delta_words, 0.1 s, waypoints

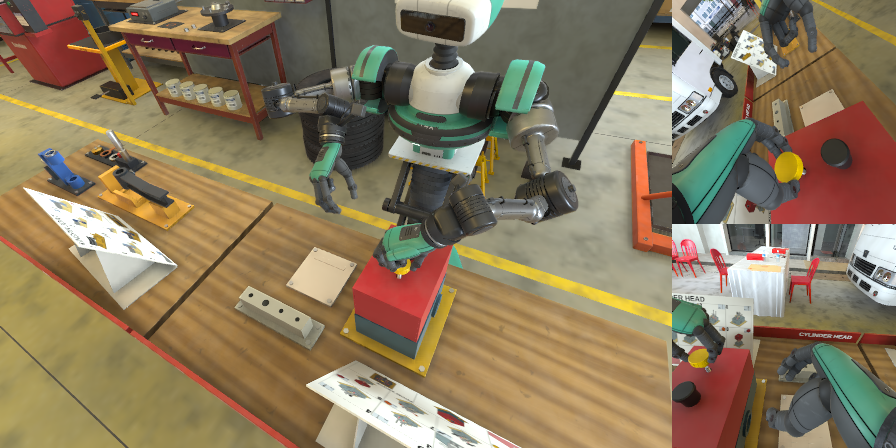R -31 528 562, 38 84 -38, -70 0 -71, 46, tips 15 16 124, 24 77 125, 6 77 125, -10 40 66, -21 39 59. L 83 570 404, 0 100 0, 95 0 -30, 33, tips 15 -22 124, 24 -70 125, 7 -70 125, -10 -43 56, -22 -42 50. Base. Camera 1647, -7 73 68, 100 10 0

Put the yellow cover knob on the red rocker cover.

R right 0 tipleft 1 open 1t500499500i500500500m500500500r500500500l500500500 L left 1 down 8 away 1 close 13t501483496i499508498m500507498r500501500l501501502 B500500499
